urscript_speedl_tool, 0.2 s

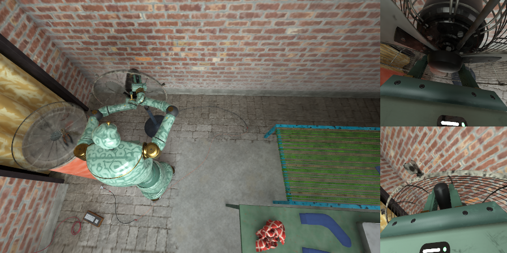R -483 1068 927, -26 -22 94, 86 39 33, 26. L -617 1335 898, -35 59 73, 89 45 7, 72. Base. Camera 2359, -4 91 40, 100 4 0

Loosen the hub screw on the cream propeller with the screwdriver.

speedl(in_tool([0.000, 0.006, -0.004, -0.65, 0.02, -0.01]), a=5) # right
rq_move(254) # right
speedl(in_tool([0.000, 0.000, 0.000, 0.00, 0.00, 0.00]), a=5) # left
rq_move(106) # left
set_base([0.000, 0.000, 0.00])
